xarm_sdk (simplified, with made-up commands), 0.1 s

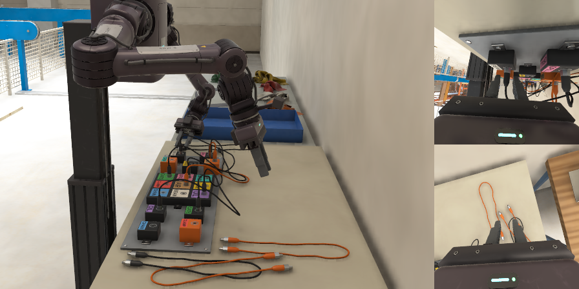R 441 -416 252, 37 -6 -93, -17 -99 0, 25. L 150 322 66, -23 -81 -54, 97 -26 -2, 29. Base. Camera 385 -1541 670, -5 95 -31, 100 6 2
right.set_servo_cartesian([441.3, -416.1, 251.7, -180.0, -21.9, -9.9])
right.set_gripper_position(197)
left.set_servo_cartesian([149.9, 322.4, 65.6, -178.1, 57.5, 76.7])
left.set_gripper_position(220)
base.move(0.0, 0.0, 0.0)

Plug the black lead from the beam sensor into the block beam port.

right.set_servo_cartesian([441.6, -416.2, 251.7, -180.0, -21.9, -9.9])
left.set_servo_cartesian([151.5, 328.3, 70.7, -178.2, 57.5, 76.7])
base.move(0.1, 0.0, 0.0)
